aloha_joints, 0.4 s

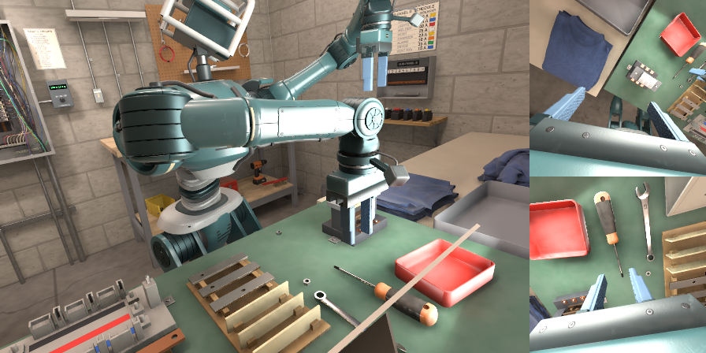R joints 102 30 -102 93 -80 83 -99, 480 -110 112, 0 0 -100, -32 -95 0, 40. L joints 126 44 -91 94 119 -111 56, 412 212 349, 0 0 -100, 1 -100 0, 110. Torso joints 374. Base. Camera 643 -582 401, -58 75 -33, 81 58 -10
[2.204, 0.766, -1.590, 1.638, 2.083, -1.943, 0.972, 1.00, 1.778, 0.516, -1.783, 1.631, -1.395, 1.454, -1.726, 0.37, 0.374, 0.000, 0.000, 0.000]

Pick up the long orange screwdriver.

[2.204, 0.767, -1.590, 1.638, 2.083, -1.943, 0.973, 1.00, 1.694, 0.495, -1.814, 1.544, -1.455, 1.391, -1.796, 0.37, 0.374, 0.000, 0.000, 0.000]
